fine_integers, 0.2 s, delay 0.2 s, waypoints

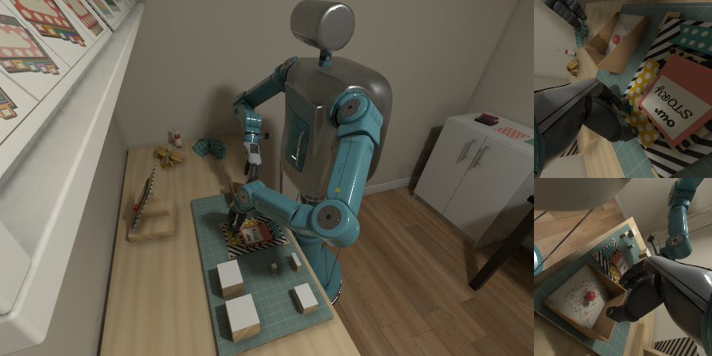R 298 -25 932, 31 2 -95, -5 100 1, 50, tips 15 14 124, 21 79 125, 4 79 125. L 401 149 842, 36 19 -91, -4 98 19, 24, tips 15 -19 125, 15 -72 125, 7 -43 74. Base. Camera 491 807 1550, -25 -77 -59, -96 29 3
29837,-2490,93160,-630,28217,191,5023,1524,1388,12446,2141,7900,12548,440,7923,12546,40117,14915,84242,-33,27611,2795,2409,1519,-1867,12468,1456,-7214,12460,656,-4338,7429,0,0,0

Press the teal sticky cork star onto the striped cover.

29842,-2568,93126,-631,28225,186,5458,1524,388,12546,1941,9200,12648,440,5823,11346,40108,15302,83448,-65,27715,2947,2720,1540,-1902,12466,1588,-8038,12644,653,-4341,7442,53,33,0
